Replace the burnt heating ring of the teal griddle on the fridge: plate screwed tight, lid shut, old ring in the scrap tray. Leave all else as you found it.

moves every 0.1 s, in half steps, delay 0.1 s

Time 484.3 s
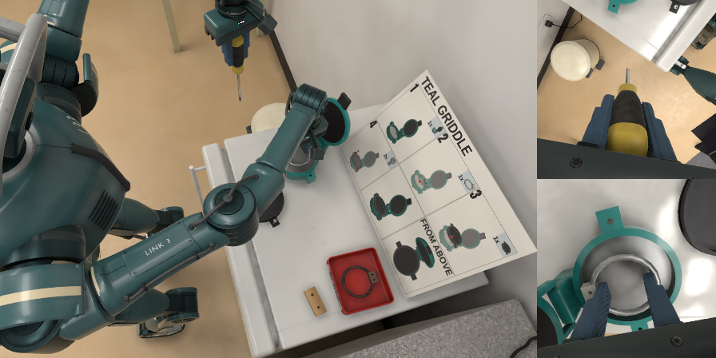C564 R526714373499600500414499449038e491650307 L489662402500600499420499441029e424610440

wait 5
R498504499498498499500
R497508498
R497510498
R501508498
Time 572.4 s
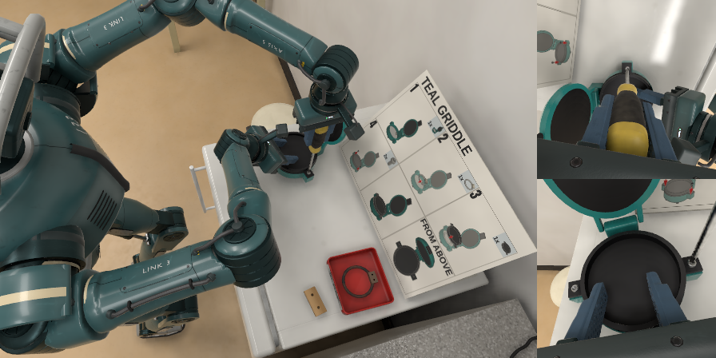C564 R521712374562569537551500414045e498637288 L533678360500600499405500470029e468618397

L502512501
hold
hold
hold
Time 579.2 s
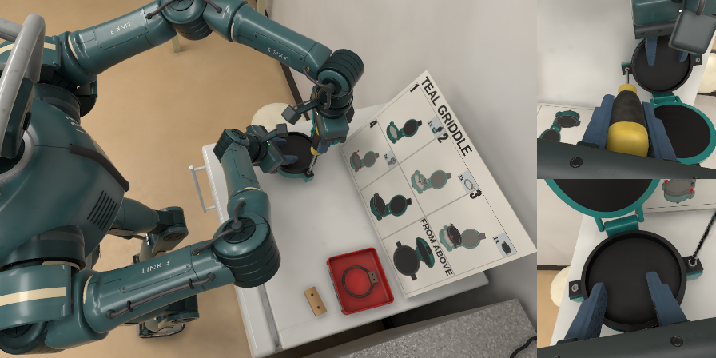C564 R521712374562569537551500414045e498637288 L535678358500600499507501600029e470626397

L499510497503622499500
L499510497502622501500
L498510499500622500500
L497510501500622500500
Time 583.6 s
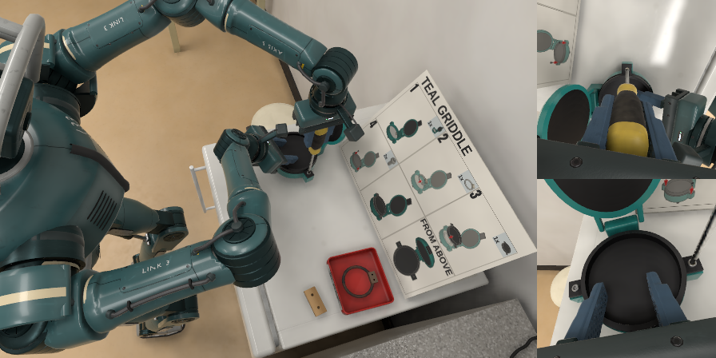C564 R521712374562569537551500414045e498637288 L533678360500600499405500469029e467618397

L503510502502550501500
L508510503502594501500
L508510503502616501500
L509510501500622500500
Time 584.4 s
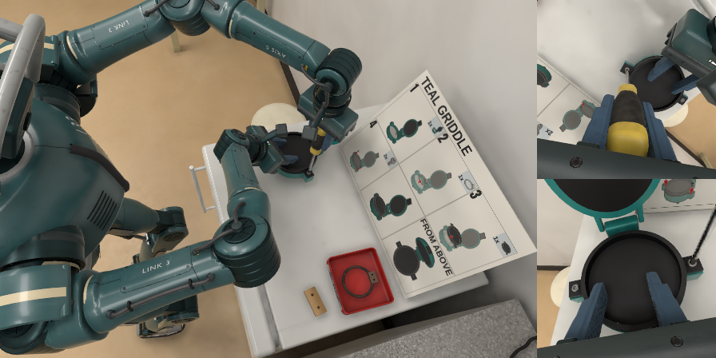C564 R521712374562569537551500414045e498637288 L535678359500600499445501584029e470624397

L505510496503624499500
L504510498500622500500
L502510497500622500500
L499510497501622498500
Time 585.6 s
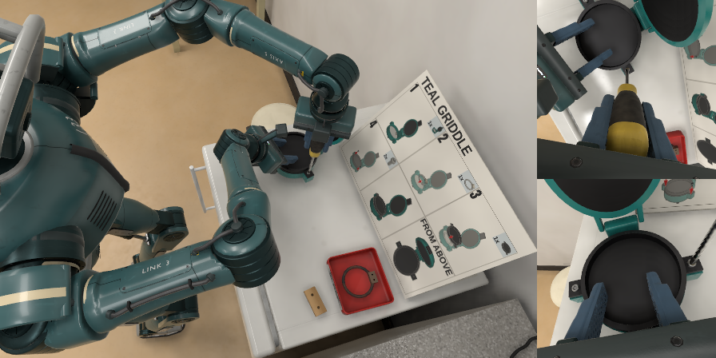C564 R521712374562569537551500414045e498637288 L533678357500600499584499446029e471630400

L499510506502622501500
L500510507502616501500
L500502507500574500500
L501496506500522500500
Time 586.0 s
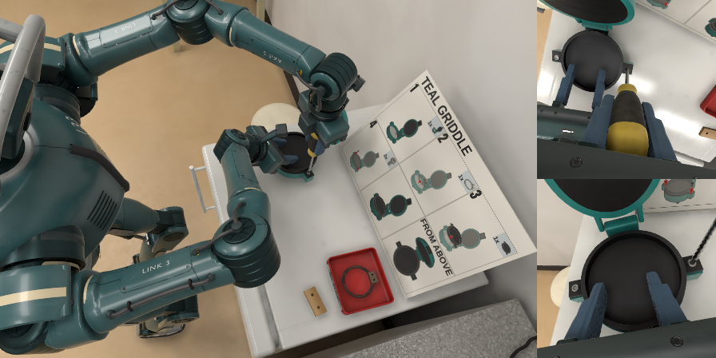C564 R521712374562569537551500414045e498637288 L532678357500600500529500404029e471631401

L504494500500458500500
L505496496502410501500e500484488
L506500494501386503500
R499520497 L507500497499380502500
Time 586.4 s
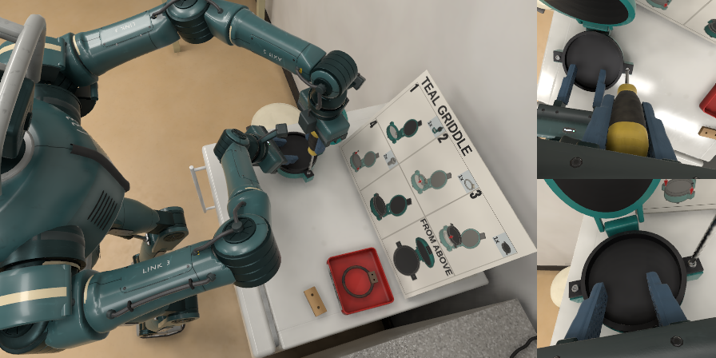C564 R521712374562569537551500414045e498637288 L532678357500600500562500422029e471629399

L508502498497380501500
L509500501500380500500
L509500501500380500500
L509500501500380500500
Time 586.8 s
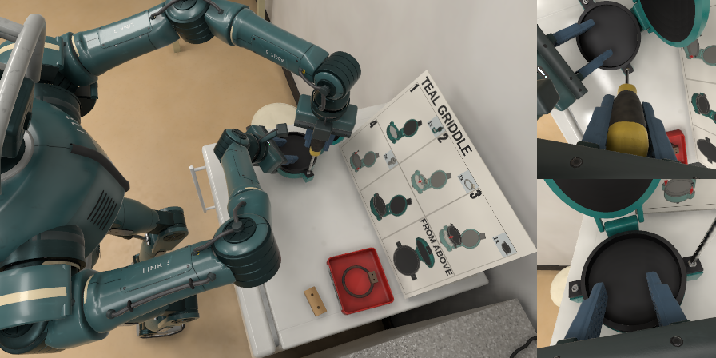C564 R521712374562569537551500414045e498637288 L534677357500600500600500508029e471628398

L510502504499380502500
L507502504499380502500e497488493
L506502506500378500500
L505502508500378500500
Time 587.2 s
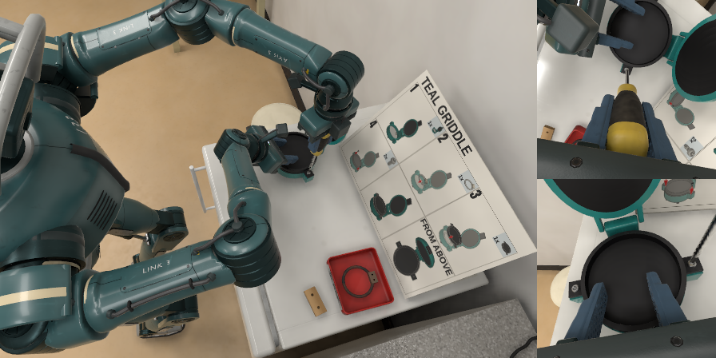C564 R521712374562569537551500414045e498637288 L535678357500600499567501574029e471626397

L503502507499380502500
L502502508499380502500
L502500508499380502500
L500500507499380502500
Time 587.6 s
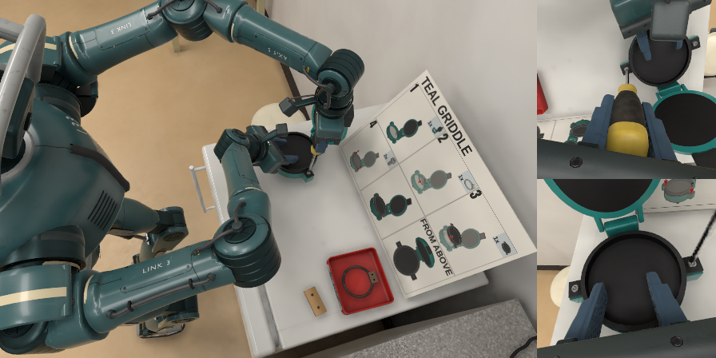C564 R521712374562569537551500414045e498637288 L535678359500600499486501599029e470625397

L499500506502380501500
L497502505501380503500e491480499
L495502504499380502500
L496500502499378502500
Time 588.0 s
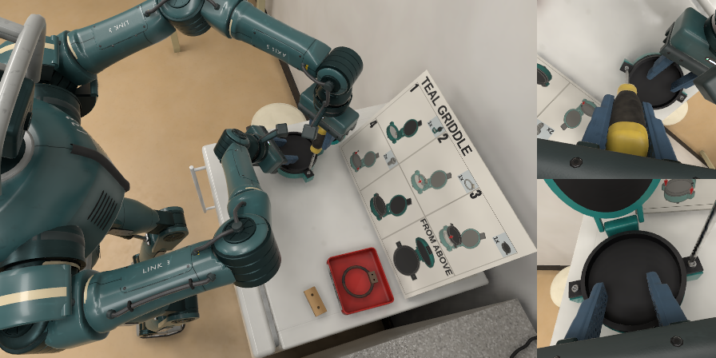C564 R521712374562569537551500414045e498637288 L534678360500600500416500554029e469621397

L494502501499378502500
L496502500499388502500
L497502501500428500500
L500504500
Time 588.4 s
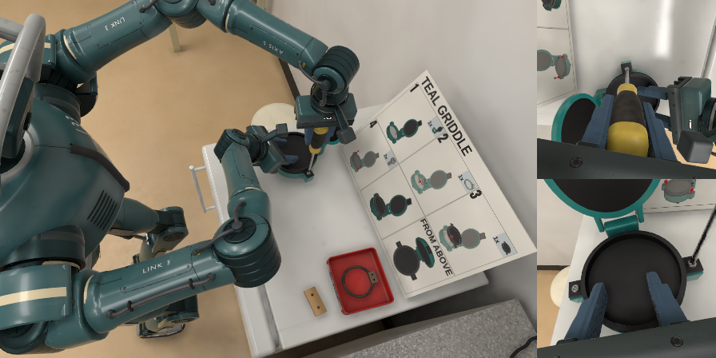C564 R521712374562569537551500414045e498637288 L533678360500600499403500475029e467618397

L502510501
L503514502
L502512501
hold
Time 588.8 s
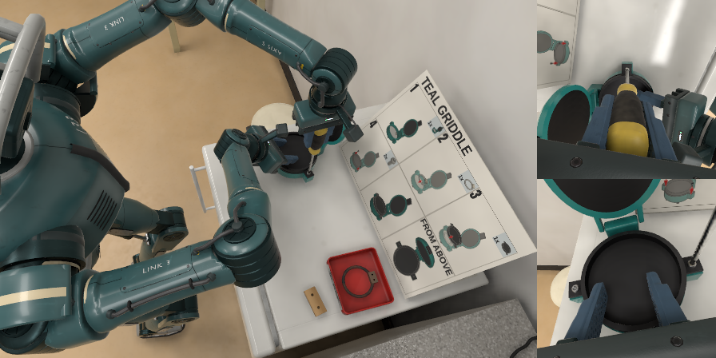C564 R521712374562569537551500414045e498637288 L533679360500600499404500470029e468619397

hold
hold
L505510503502548501500
L508510503502596501500
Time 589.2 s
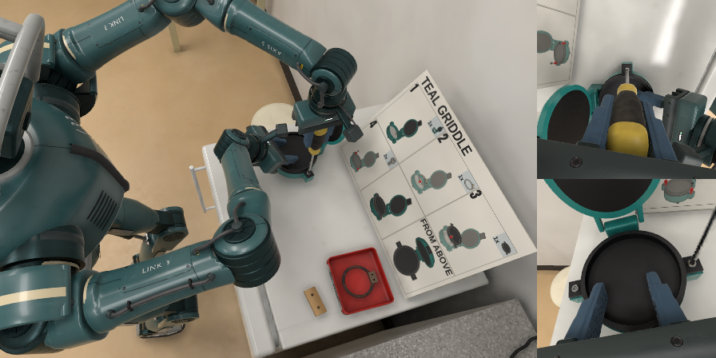C564 R521712374562569537551500414045e498637288 L533679360500600499404500473029e468619397

L510510504502618501500
L509510501500622500500
L507510500500622500500
L508510498501622498500
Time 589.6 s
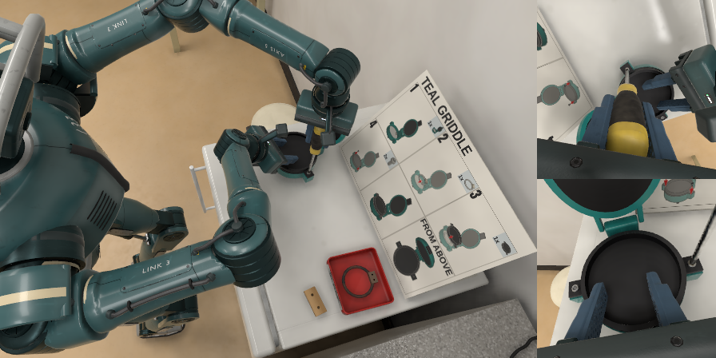C564 R521712374562569537551500414045e498637288 L534679360500600499415500553029e469623398

L507510497503622499500
L507510497502622501500
L505510496500622500500e502508497
L502510497500624500500e503508499
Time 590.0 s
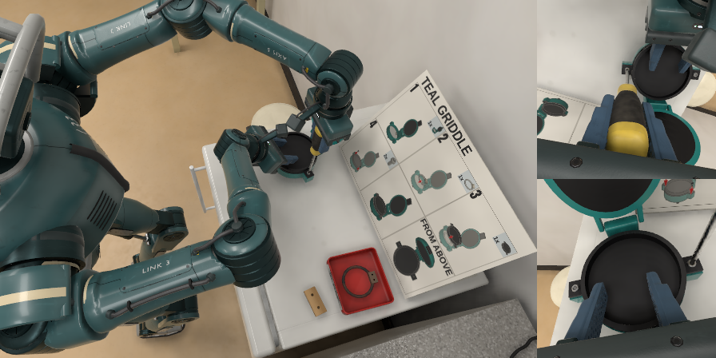C564 R521712374562569537551500414045e498637288 L535679358500600499485501599029e470626397

L500510496501624498500
L500510496501622498500
L499510497501622498500
L498510499501622498500
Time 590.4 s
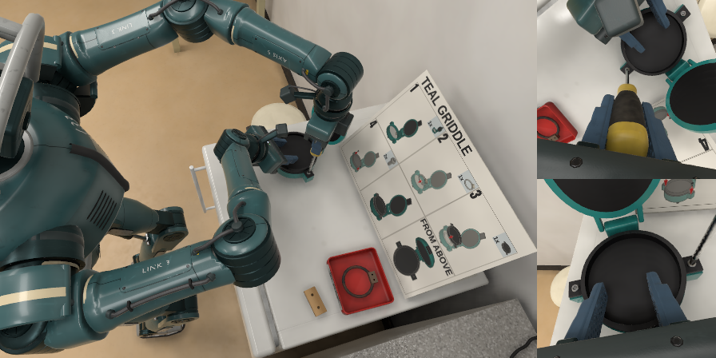C564 R521712374562569537551500414045e498637288 L535679357500600499566501575029e471627397

L498510499500622500500
L497510501502622501500
L496510502501622498500
L495510504501622498500
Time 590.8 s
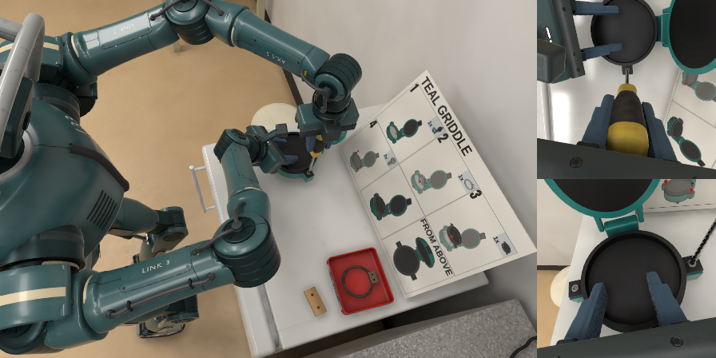C564 R521712374562569537551500414045e498637288 L533679356500600500600500498029e471629399

L497510505500624500500
L497510505502624501500
L499510506502622501500
L499510506500614500500
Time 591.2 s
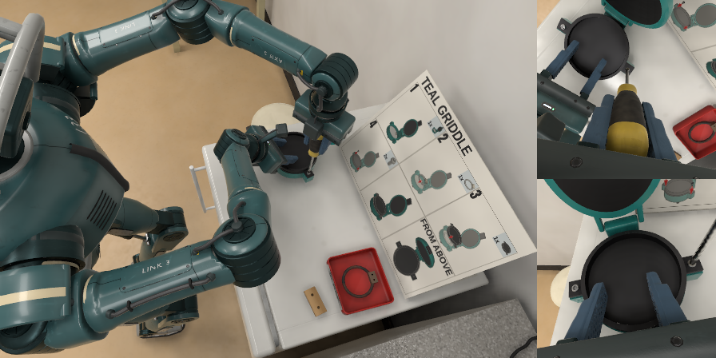C564 R521712374562569537551500414045e498637289 L532679357500600499562500422029e471631400

L500502507500574500500e496498507
L502496504500522500500
L503494499502458501500
L505496496502408501500
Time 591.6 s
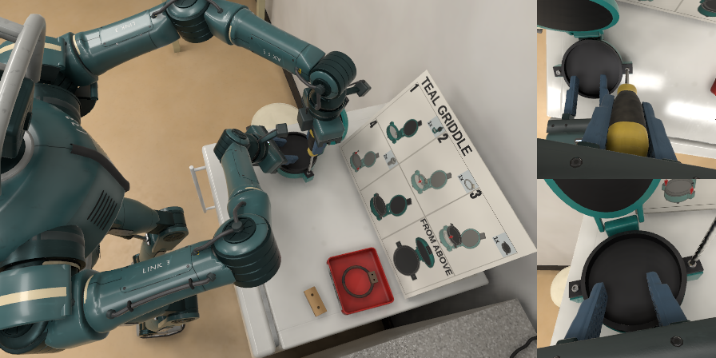C564 R521712374562569537551500414045e498637288 L532678358500600499529499404029e471630401

L508500495500386500500
L507502497499380502500
L507500497499380502500
L508500498500380500500
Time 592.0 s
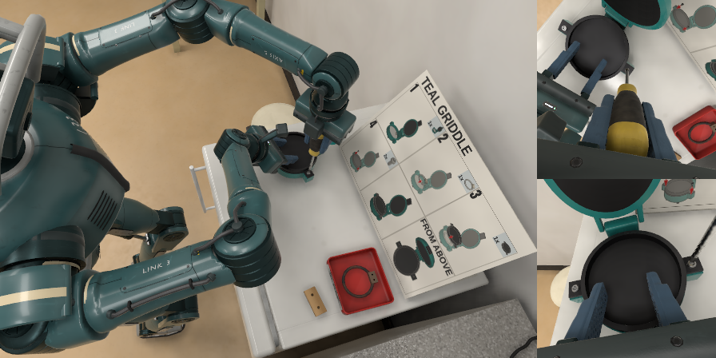C564 R521712374562569537551500414045e498637288 L533678357499600500590500456029e471629398

L509502501500380500500
L508502503499380502500e497488493
L509500505497380501500
L509500505500380500500
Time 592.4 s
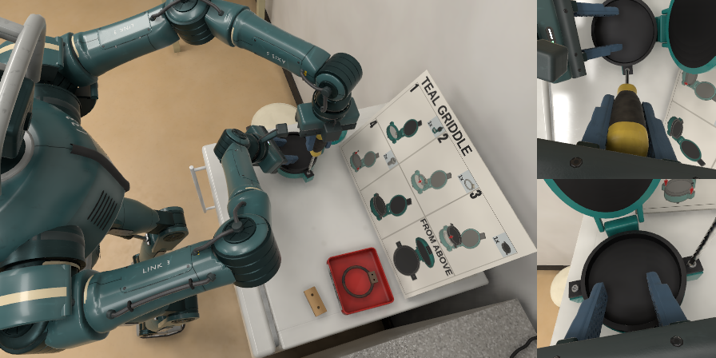C564 R521712374562569537551500414045e498637288 L534678357499600500592501539029e471627397

L506502506500380500500
L506502506500380500500
L505502508499378502500
L503500507499378502500
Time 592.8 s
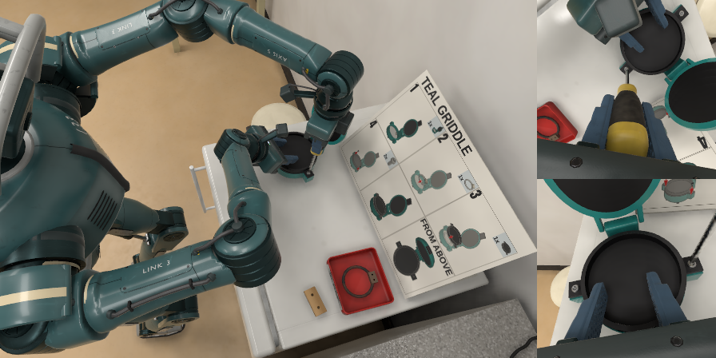C564 R521712374562569537551500414045e498637288 L535678358500600499519501598029e470626397

L500500507499380502500
L497502508499380502500e494482501
L499502506499380502500
L498500503501380503500
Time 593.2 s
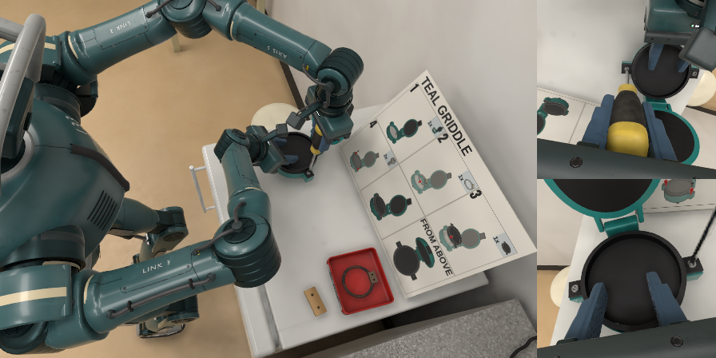C564 R521712374562569537551500414045e498637288 L535678359500600499437501578029e469623397

L495500504501380503500
L496500502500380500500
L496502502500380500500
L496502500499388502500
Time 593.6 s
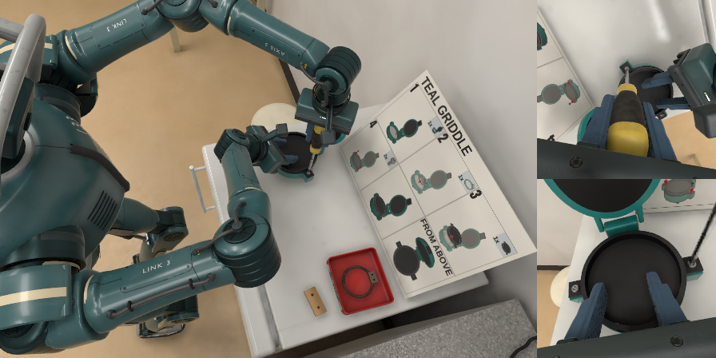C564 R521712374562569537551500414045e498637288 L534678360500600500401500513029e468620397

L497504501499428502500
L500506500499472502500
L502510501500494500500
L502512501
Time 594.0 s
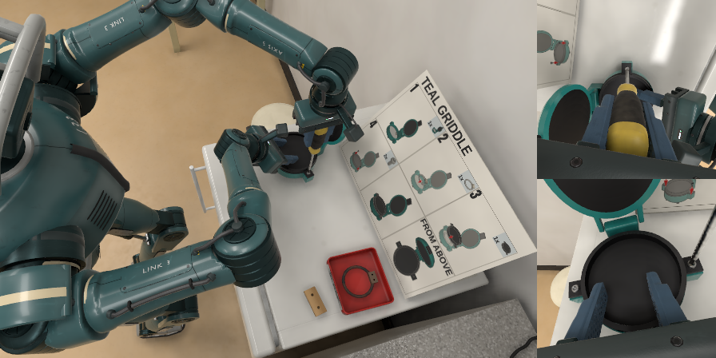C564 R521712374562569537551500414045e498637288 L533678360500600499405500470029e468619397

L502510501
hold
L503510502
hold
L503510502500508500500
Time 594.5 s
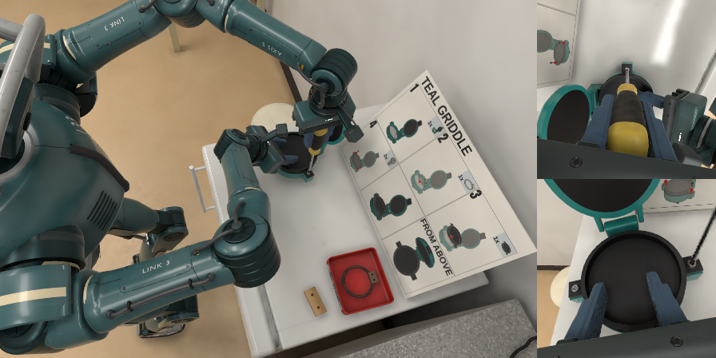C564 R521712374562569537551500414045e498637288 L533679360500600499405500470029e468619397

L505510503500550500500
L508510503500594500500
L509510501502618501500
L509510501502624501500
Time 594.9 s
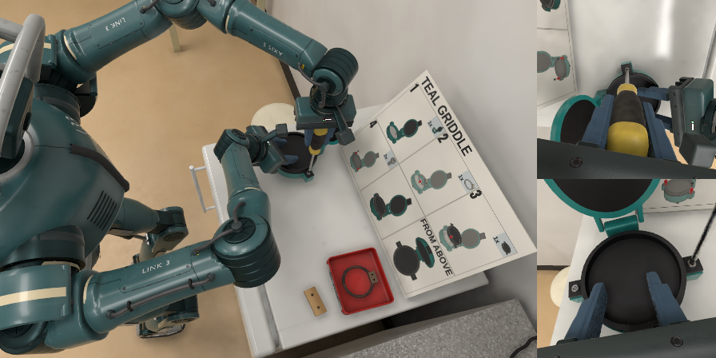C564 R521712374562569537551500414045e498637288 L534679360500600499401500513029e469621397

L507510500500624500500
L507510500500624500500e506514499
L507510497501624498500e505508496
L505510496503624499500
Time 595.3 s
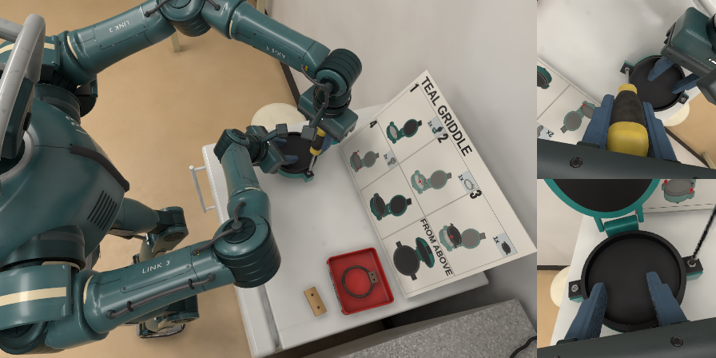C564 R521712374562569537551500414045e498637288 L535679359500600499447501585029e470624397

L503510495503624499500
L502510497500624500500
L501510498500624500500
L499510497500624500500
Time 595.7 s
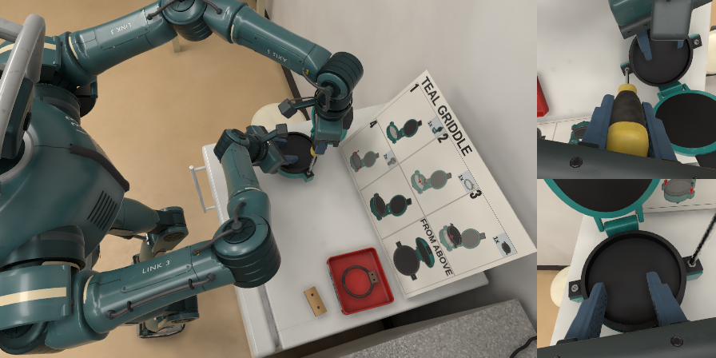C564 R521712374562569537551500414045e498637288 L535679358500600499542501591029e471626397

L499510497503624499500
L497510498503624499500
L497510501500626500500
L496510502500626500500
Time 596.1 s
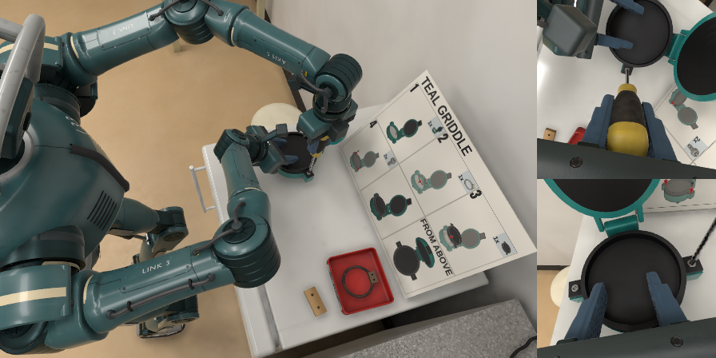C564 R521712374562569537551500414045e498637288 L534679356500600500593500536029e471629398

L496510502500624500500
L496512502503624499500
R499520497 L497512505502626501500
L499512506500620500500
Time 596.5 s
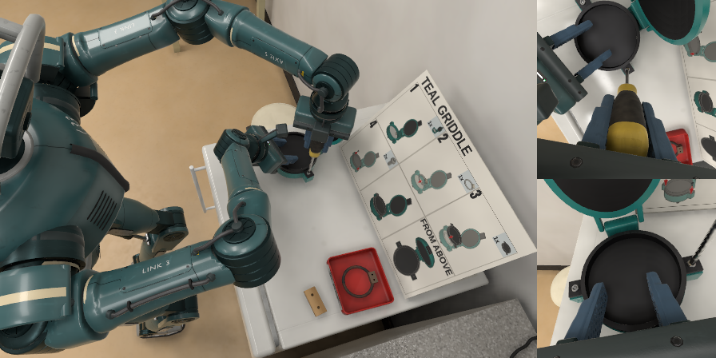C564 R521712374562569537551500414045e498637288 L533679357500600500582500442029e471630399

L499512506500594500500e499504509
L500512504500566500500
L502512504502550501500
R499522497 L504502500500492500500
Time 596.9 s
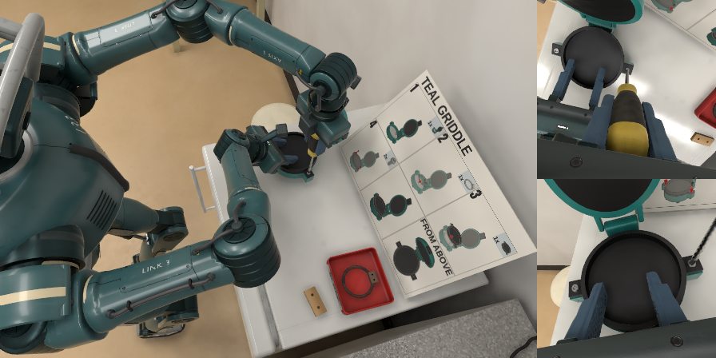C564 R521712374562569537551500414045e498637288 L532679357500600499543499410029e471631401

hold
hold
L502502501
hold
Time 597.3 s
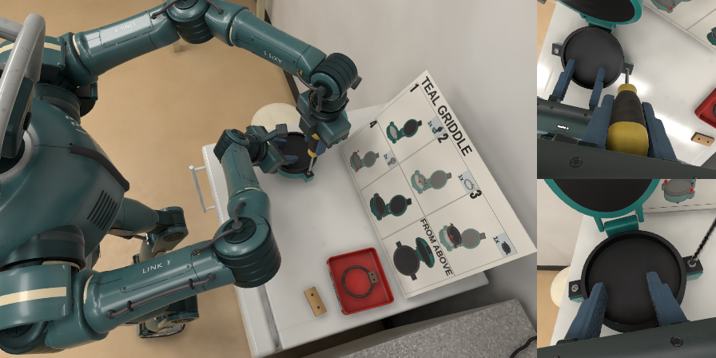C564 R521712374562569537551500414045e498637288 L532679357500600499553499415029e471630401

hold
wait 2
L503500502
L503496502
L502490501
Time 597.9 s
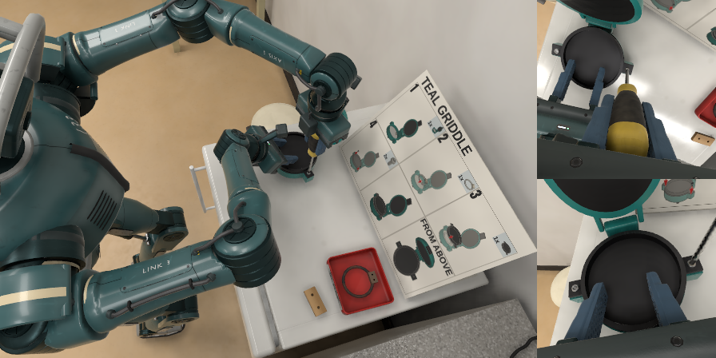C564 R521712374562569537551500414045e498637288 L532678357500600499553499415029e471630401

L502486501
R499520497 L503484499
L503484499
L502490501
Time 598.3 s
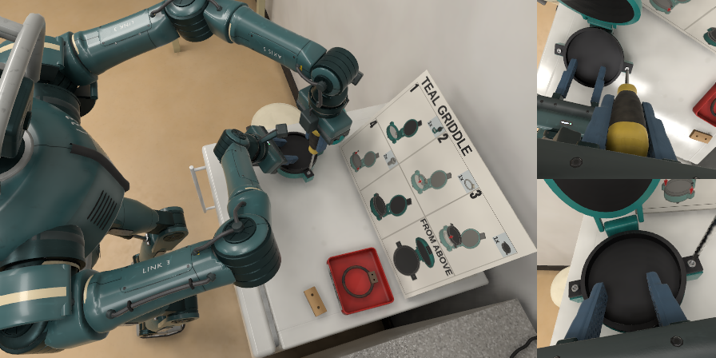C564 R521712374562569537551500414045e498637288 L532675357500600499553499415029e470629400

L502496501
hold
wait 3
L503502502
L505504503
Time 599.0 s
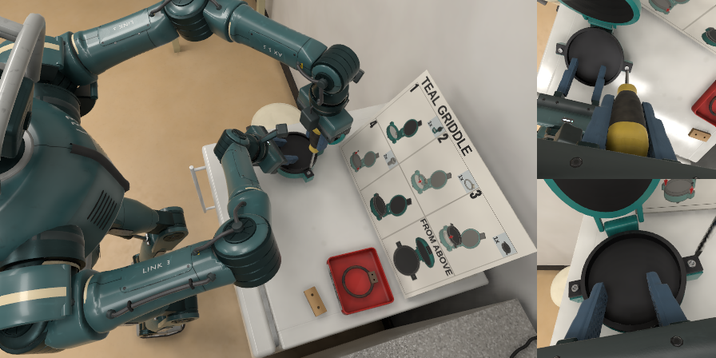C564 R521712374562569537551500414045e498637288 L532674357500600499553499415029e470628400

hold
hold
hold
R485500491497500505505
R471478482498502503500 L502500501500496500500
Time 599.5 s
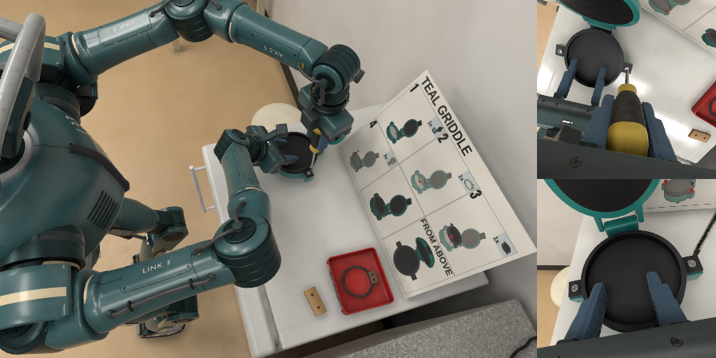C564 R521712373562570537551500414045e498636288 L533675358500600499553499415029e470629400

R462448474500504496500 L500496500500478500500
R457426464503508488500 L498490499500452500500
R453418454506514478500 L498488499499426502500
R456418449509520470500 L500486500499408502500
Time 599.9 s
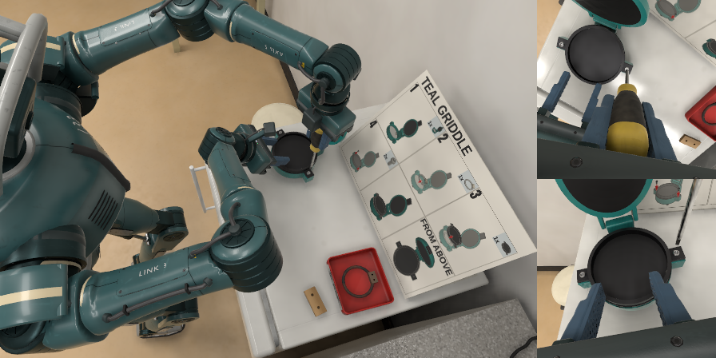C564 R513700367566566535548498412050e497627285 L533674357500600499571499430029e470628399

R458416446513522461500 L500484500500398500500
R459416444516524456500 L497484498500398500500
R459418444517522454500e465452542 L489486495499412502500
R460422447517520457500e446434553 L476488492499430502500e491478511
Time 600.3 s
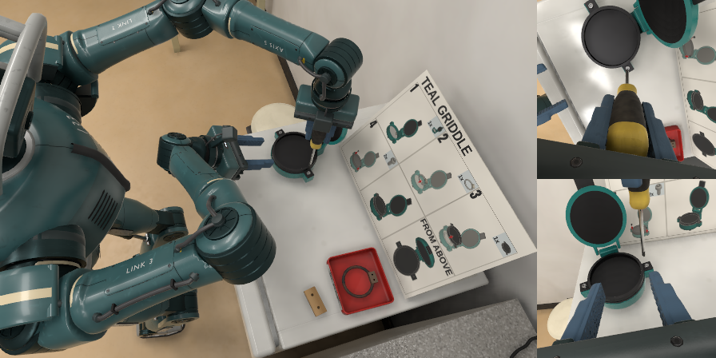C564 R504683356586542528533496406050e492617290 L532670357500600499600500493029e469625399

R466434456516516463500e441434553 L460492489498454503500
R473448467513510471500e448450543 L447496484498476503500
R487472480506506483500e468474525 L440500479495492504500
R495490492e488490512 L438500478495498504500
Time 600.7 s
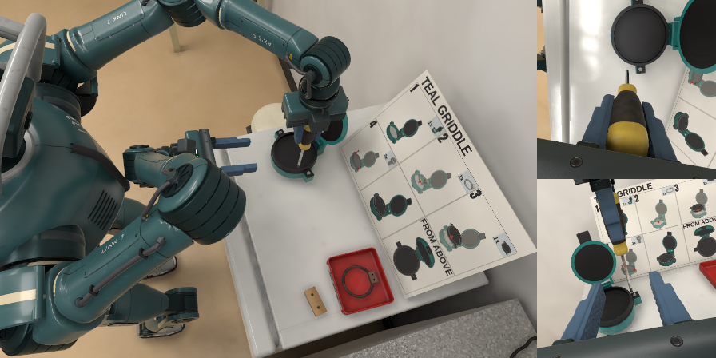C564 R498671347596517523524500403050e482607298 L523669355499600498598502522029e466621405

L437498480
L440500479498500503500
L449500483497500505500
L463500487
